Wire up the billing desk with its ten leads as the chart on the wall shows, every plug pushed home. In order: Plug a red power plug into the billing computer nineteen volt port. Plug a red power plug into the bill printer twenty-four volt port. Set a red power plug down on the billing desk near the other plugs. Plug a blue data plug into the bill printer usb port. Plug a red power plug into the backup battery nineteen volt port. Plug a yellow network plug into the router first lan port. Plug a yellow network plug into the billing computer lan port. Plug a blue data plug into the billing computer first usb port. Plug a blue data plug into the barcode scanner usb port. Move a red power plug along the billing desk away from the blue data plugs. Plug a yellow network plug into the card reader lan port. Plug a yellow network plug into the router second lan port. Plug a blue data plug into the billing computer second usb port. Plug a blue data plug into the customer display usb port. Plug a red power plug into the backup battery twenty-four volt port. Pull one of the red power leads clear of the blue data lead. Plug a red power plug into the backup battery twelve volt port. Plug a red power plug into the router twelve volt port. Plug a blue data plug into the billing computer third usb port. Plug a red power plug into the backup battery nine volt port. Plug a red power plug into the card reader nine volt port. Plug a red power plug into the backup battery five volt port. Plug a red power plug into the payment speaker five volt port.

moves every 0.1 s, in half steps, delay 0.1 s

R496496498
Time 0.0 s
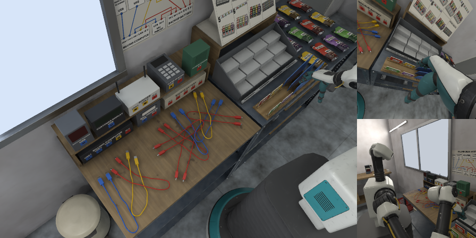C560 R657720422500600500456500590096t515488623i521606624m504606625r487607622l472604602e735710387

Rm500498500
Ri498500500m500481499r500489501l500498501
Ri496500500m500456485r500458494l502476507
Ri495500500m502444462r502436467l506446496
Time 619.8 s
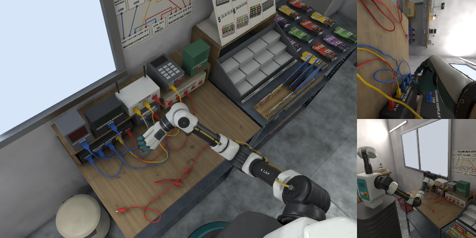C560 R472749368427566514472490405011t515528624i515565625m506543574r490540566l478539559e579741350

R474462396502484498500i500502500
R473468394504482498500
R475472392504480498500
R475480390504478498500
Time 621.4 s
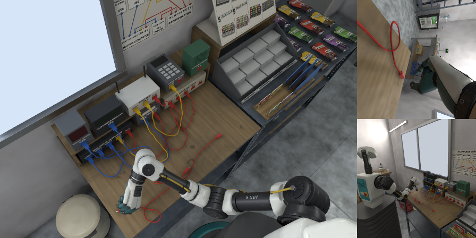C560 R458765308432571481527500404013t515527625i516567625m506543575r490540567l479539559e550746308

R502510498
hold
hold
hold
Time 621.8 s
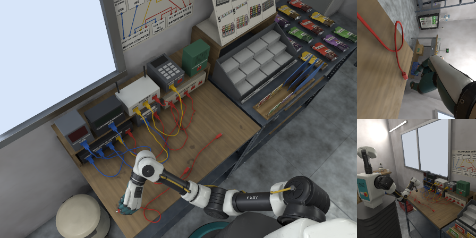C560 R458766308432571481526500404013t515527625i516567625m506543575r490540567l479539559e551746308

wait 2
R500506496
R499516494
R501524494
R502526496502500502500
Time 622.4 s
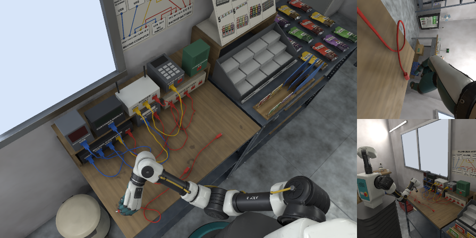C560 R457769308432571481526500404013t515527625i516567625m506543575r490540567l479539559e551747307

R502524498
R502520496
R502516498
R502512498
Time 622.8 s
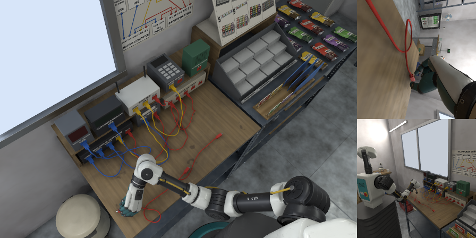C560 R458774308431570482526501404013t515527625i516567625m506543575r490540567l479539559e552748307

hold
hold
hold
Rt500506500i500496500
hold
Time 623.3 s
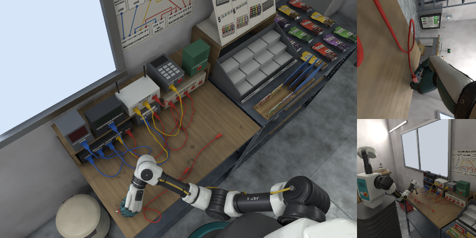C560 R458775308431570482526501404012t515528625i516566625m506543575r490540567l479539559e552748307

Rt500506500
Rt500506499i500496500
Ri500496500
Rt500505499i500496499r500500499
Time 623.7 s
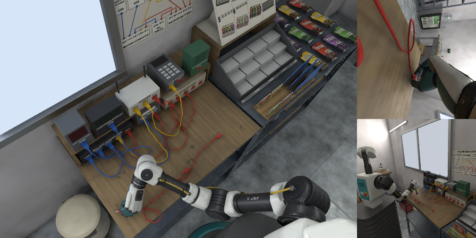C560 R458775308431570482526501404003t515535624i516562626m506543575r490540567l479539559e552748307

Rt501514495i502487495m500500497r500500497l500500498
Rt503523491i504478491
Rt503525489i504477490m500500497r500500497l500500497
Ri504477490m500500497r500500497
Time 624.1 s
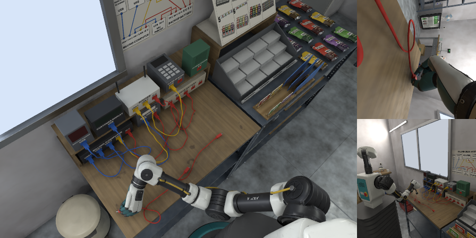C560 R458775308431570482526501404000t516537624i517560625m506543572r490540564l479539557e552748307

Rm500500497r500500497l501501498
Rm500500497r500500497l501501498
Rm500500497r500500497l501501498
hold
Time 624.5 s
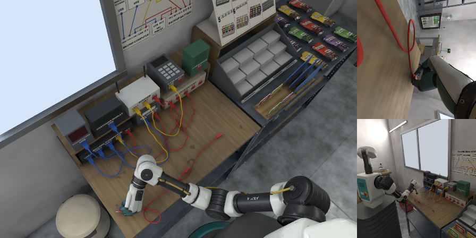C560 R458775308431570482526501404000t515538624i516560624m506543568r490540560l479540554e552748307

R502486498498500502500m500500497r500501497l500500498
R502470498497498506500
R504448500495496511500m500500497l500500498
R508430503494496517500
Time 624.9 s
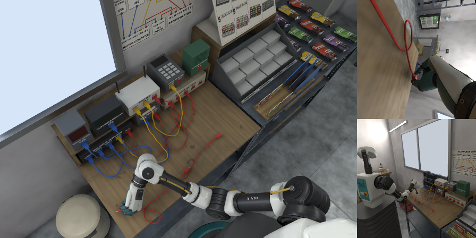C560 R458772308430568480527500404000t515538624i516560624m506544565r490541558l479540552e552748307

R522420516494494519500m500501498r499501499l500501499
R544418534500492518500
R561422548506490516500
R570430557511492511500m500501499r500501499
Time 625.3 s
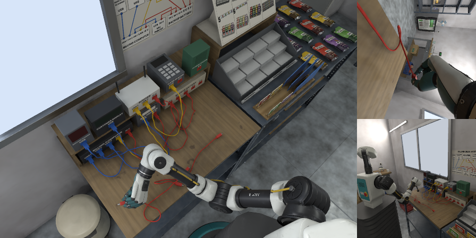C560 R463756313423559476531502405000t515538624i516560625m507544563r490541557l478541551e556749313

R573442563515494507500
R575460569518496502500
R576478575522498496500
R574490579521502490500
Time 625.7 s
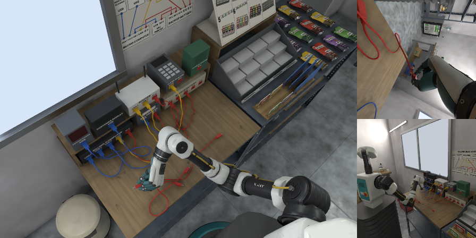C560 R480746329422559481534515407000t516538624i516560625m507545562r490542556l478541551e570749334

R572502581521506486500
R570508581521506484500
R571510583520508482500
R571510583518510480500
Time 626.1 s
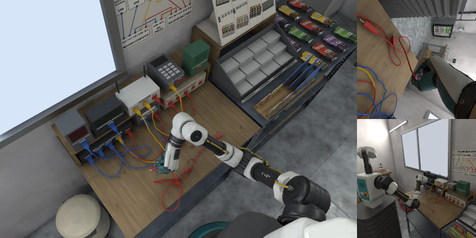C560 R495748347428569493533525409000t516538624i516560625m507545562r490542556l478541551e584743349

R571510583518512478500
R569510584516512478500
R567510584514512477500
R569510586514514477500
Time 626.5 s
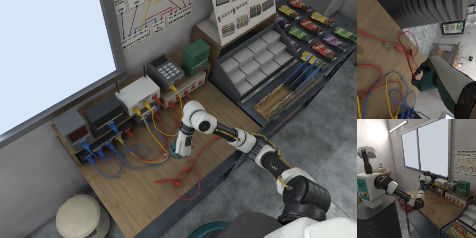C560 R509751365439579507529531409000t516538624i516560625m507545562r490542556l478541551e597734361

R567510584512516477500
R569512584510520477500
R567510584508522479500
R569510586506524479500
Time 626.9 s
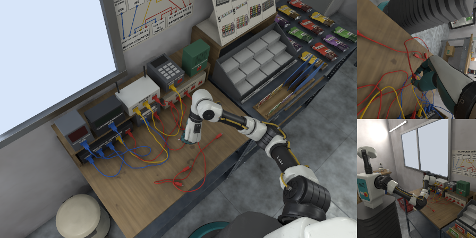C560 R523754384455587520522533408000t516538624i516560625m507545562r490542556l478541551e607724368

R568510582504526480500
R568510582504528480500
R569510584504530481500
R568512582504534483500
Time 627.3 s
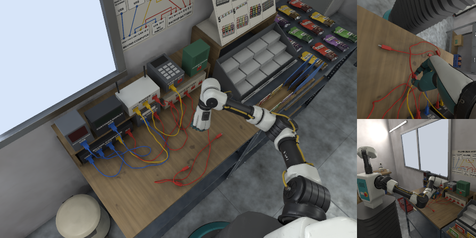C560 R538757402471591529509533406000t516538624i516560625m507545562r490542556l478541551e613715372

R571512583505536485500
R568512582507536487500
R560512580509538493500
R548514576512538499500
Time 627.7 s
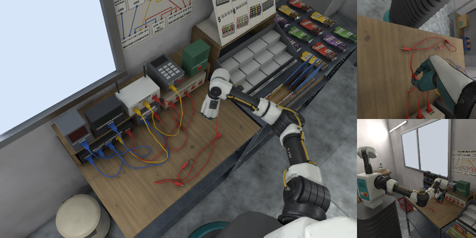C560 R552761420488592538487537408000t516538624i516560625m507545562r490542556l478541551e617709373

R529516573515536507500
R509518567517532514500
R490520559518526522500
R475518551521522526500
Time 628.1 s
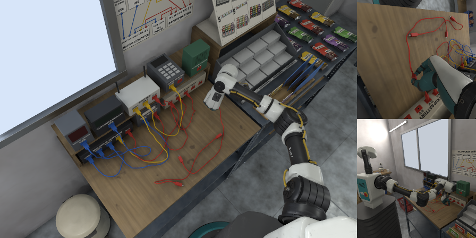C560 R555764434491587548466543416000t516538624i516560625m507545562r490542556l478541551e618708374

R466518546521520528500
R462516542519518530500
R462514540517518530500
R465510534517516528500
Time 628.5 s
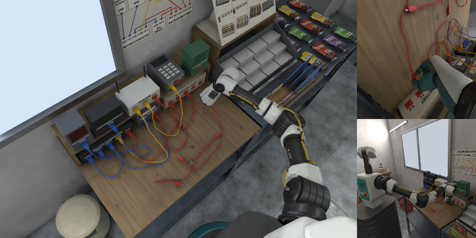C560 R547768445482577562443543430000t516538624i516560625m507545562r490542556l478541551e617713372

R471506527516512524500
R476504522514510521500
R481502516510508515500
R487500509507506511500
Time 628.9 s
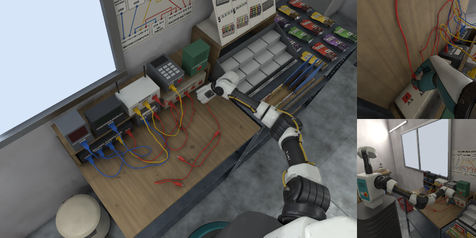C560 R542770451477568570432540439000t516538624i516560625m507545562r490542556l478541551e616716371

R490498503505502508500
R496496500504502504500
R498496500
R500496498
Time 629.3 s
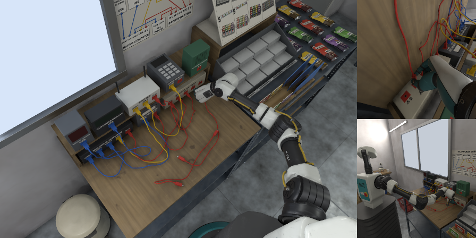C560 R541770452476565572430539441000t516538624i516560625m507545562r490542556l478541551e616717370

hold
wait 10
R498496500500498502500
R497498506502496504500
R495498509
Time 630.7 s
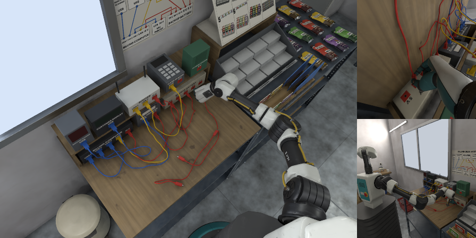C560 R541770453475565572430539441000t516538624i516560625m507545562r490542556l478541551e615717370

R495498509502498502500
R495496507
R494496505
R494494505
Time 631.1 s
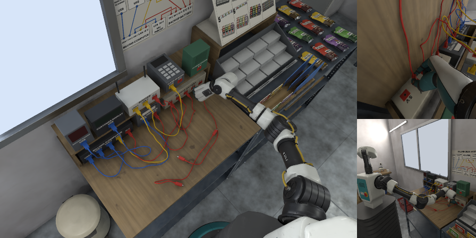C560 R539770455473564572430539440000t516538624i516560625m507545562r490542556l478541551e611719370

R494496505
hold
hold
hold
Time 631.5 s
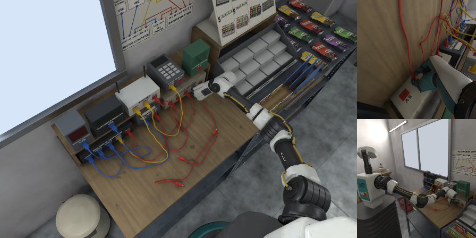C560 R538770456473564572430539440000t517538624i516560625m507545562r490542556l478541551e608720370

Rt500524490r500501499
hold
hold
R498494504498498498500t502530485i506471485
R495494507496496496500t502532484i506469484
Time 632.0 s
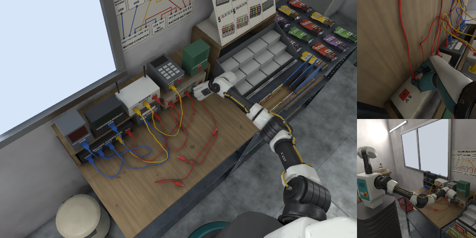C560 R538770456473564572430539440000t516538624i516560625m507545562r490543556l478541551e608720370

R491492509t502533483
R491494509
R491494509500500500500
R491494509
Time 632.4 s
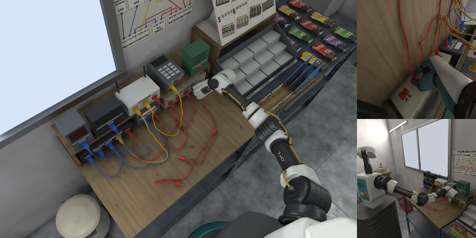C560 R538770457473566570432538437000t516538624i516560624m507545562r490543556l478541551e602720370

hold
R495494507
hold
R494496505
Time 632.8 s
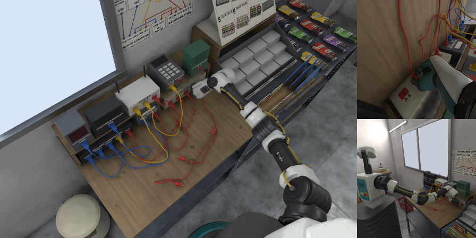C560 R537770458473567569432538437000t517539623i516560625m507545562r490543556l478541551e599719371

R496496500
R498496498
R500496496t501532484i506468483
R503496494
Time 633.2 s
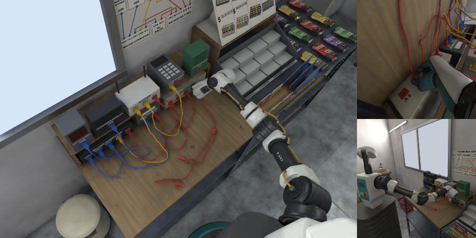C560 R537770458473567570432538437000t517538623i516560625m507545562r490543556l478541551e601720370

hold
R501496494
hold
hold
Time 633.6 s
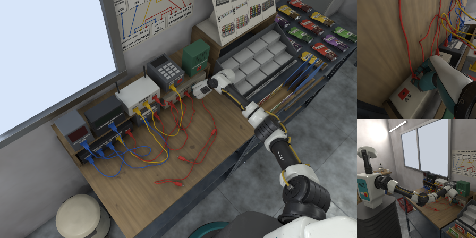C560 R537770458473566570432538437000t516538624i516559624m507545562r490543556l478541551e603720370

hold
Rt501525489i504475489
Rt500509497i501491497
Rt500499500i499501500
Rt500497500i499503500
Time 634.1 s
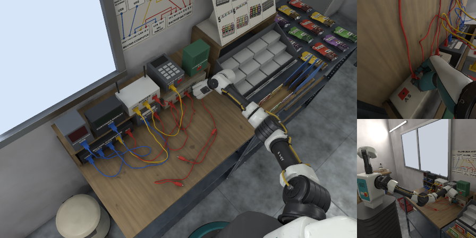C560 R537770458473566570432538437001t516537624i516560625m507545562r490543556l478541551e603720370

Rt500496500i500505500
Rt500491500i500507500m500499505r500498504l500500503
Rt499491500i499505500m500499504r500499503l500499503
Rt499494500i499501500m500499508r500498507l501498506
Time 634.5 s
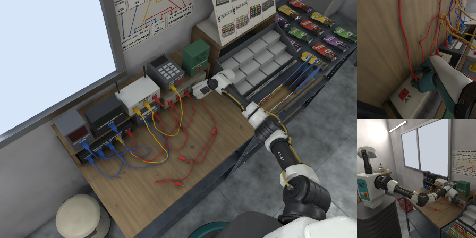C560 R537770457473566570432538437008t516532624i516565625m507545563r490542556l478541552e603720370

R504492496t500498500m500499507r500499504
R507482493500496496500l500500503
R515466488497492492500r500500502l500500502
R520448480495488488500m500500502r500500502l500500502
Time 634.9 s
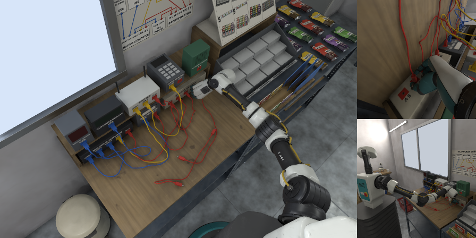C560 R538769457473567569434539436014t515526624i515567625m507543572r490540562l478540557e604718371

R523434472492486485500r500500502
R527432465490484481500r500500502
R528436461488484477500r500500502
R528446461486486477500
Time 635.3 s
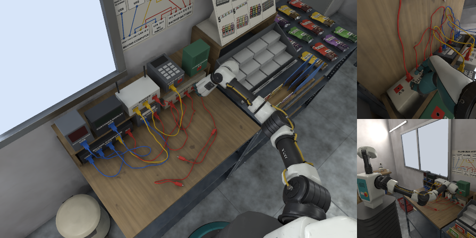C560 R542759453474572564444542429013t515526624i515566625m507543574r490540565l479539559e609713373

R525454465486490479500
R521460470486494483500
R519466472488496485500
R516472476491496489500
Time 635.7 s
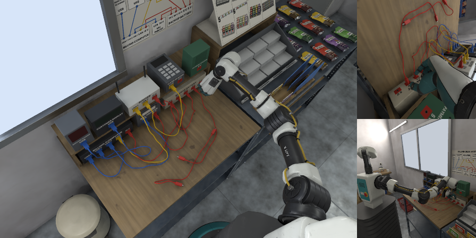C560 R548749445481582554456542421013t515526624i515566625m507543574r490540566l479539559e609708375

R514478481493496491500
R509486487
hold
hold
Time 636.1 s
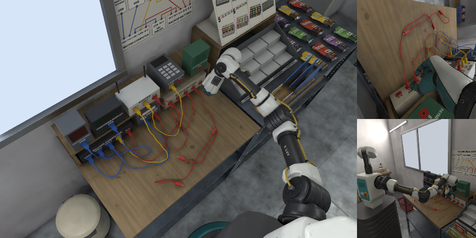C560 R550746442484585550461541418013t515526624i515566625m507543574r490540566l479539559e609707375

hold
B499498500
B495492500
B491483500
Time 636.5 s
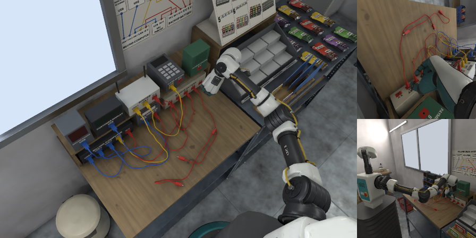C560 R550746443485585551461542418013t515526624i515566625m507543574r490540566l479539559e610707376

B487476500
B485472500
B484470500
B485472500
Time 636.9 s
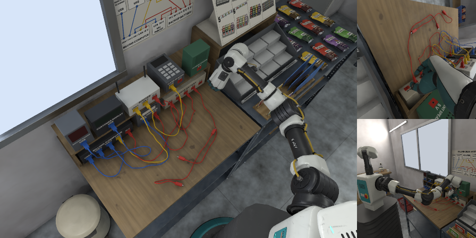C560 R560746451484585550460541418013t515526624i515566625m507543574r490540566l479539559e617707382

B487477500
B491484500
B495492500
hold
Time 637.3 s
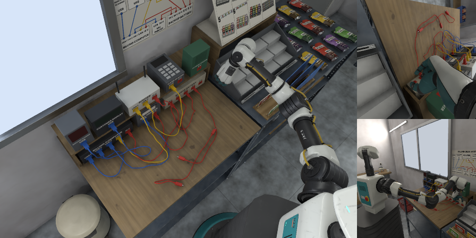C560 R568746457484585550460541418013t515526624i515566625m507543574r490540566l479539559e627707390

hold
hold
hold
hold
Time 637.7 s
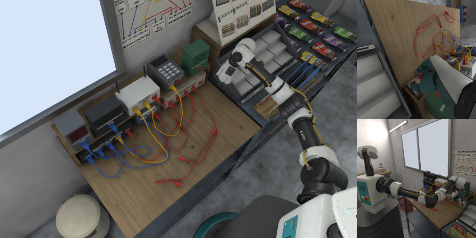C560 R567746457484585550460541418013t515526624i515566625m507543574r490540566l479539559e626707390

hold
hold
hold
R492488479498494498500
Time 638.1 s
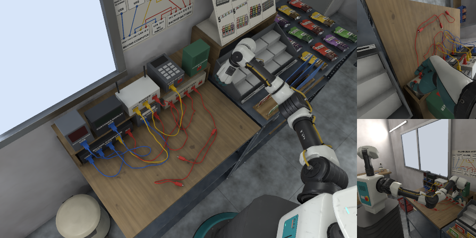C560 R567746457484585550460541418013t515526624i515566625m507543574r490540566l479539559e626707390

R482480460496488498500
R472474438494482497500
R467472427494480497500
R460472416494476497500
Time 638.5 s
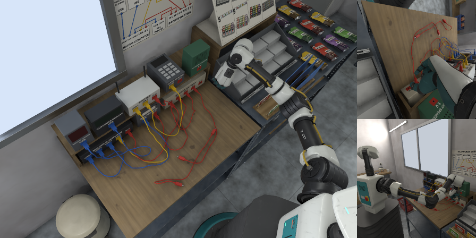C560 R563743448482587546469539414013t515526624i515566625m507543574r490540566l479539559e627706390

R455474406494474499500
R450480404494476501500
R450482402494476503500
R450486402494478505500
